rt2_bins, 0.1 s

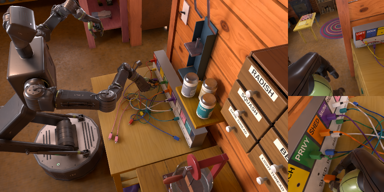R 664 -98 52, 81 24 -54, 7 -95 -31, 2, tips 14 35 124, 16 59 126, 7 45 63, -10 43 56, -22 42 51. L 391 217 253, 9 -37 -93, -97 -24 0, 12, tips 15 -27 124, 15 -66 125, 6 -43 74, -10 -40 66, -21 -40 59. Base. Camera 321 -982 1125, 18 59 -78, 96 -28 1

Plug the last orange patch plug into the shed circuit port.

0 129 127 128 130 127 129 255 128 128 128 128 128 128 128 128 128 128 128 128 128 128 128 128 128 128 128 128 128 223 128 128 128 128 128 128 128 128 128 128 128 128 128 128 128 128 128 128
